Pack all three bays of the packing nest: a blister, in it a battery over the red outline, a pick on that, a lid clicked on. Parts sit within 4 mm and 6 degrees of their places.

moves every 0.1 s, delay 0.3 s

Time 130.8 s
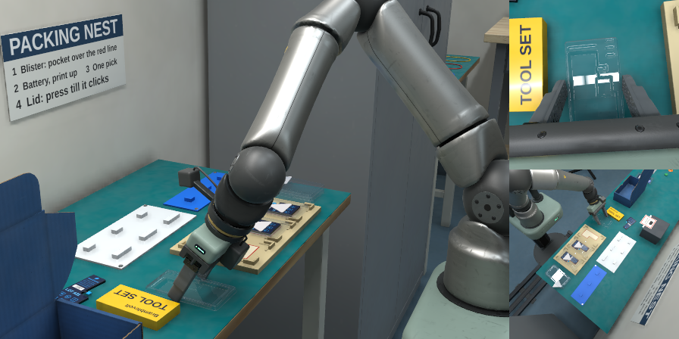C521 R475634477455587523545500589066e541531525

R500492500
R501484502
R505475512
R509471524
R514476537500499500500
R517487545
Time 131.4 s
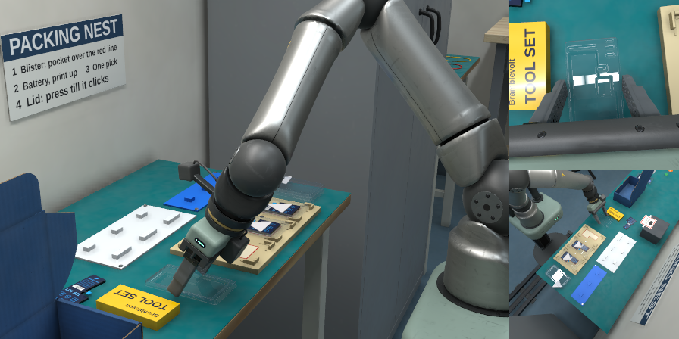C521 R475631477455586523545500589066e544529525

R518497547
R517503545
R514509538500499500500e525503519
R511513528e514506516
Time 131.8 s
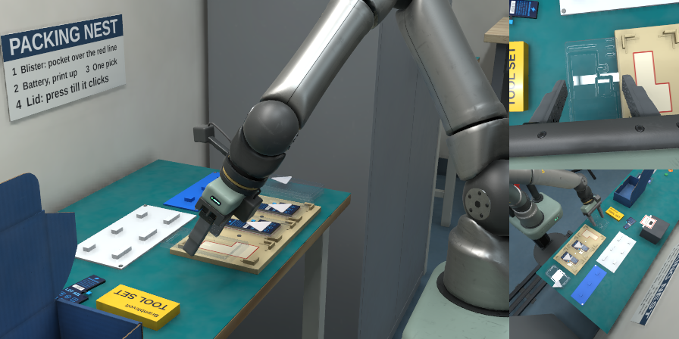C521 R480621492455586522544500590066e563522532

R506513516
R503510506
R500506502
R500502500
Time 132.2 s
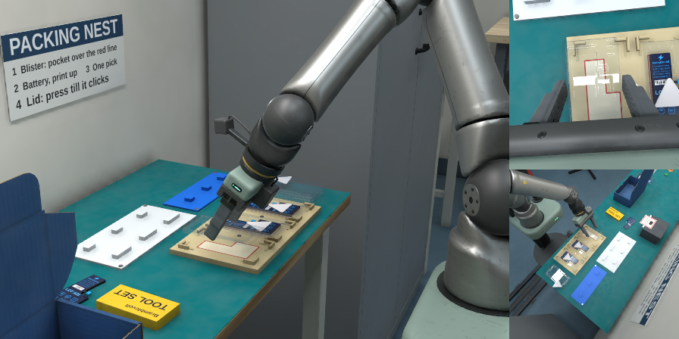C521 R486624508455586522543500590066e574523539

hold
hold
R500505500
R500510500
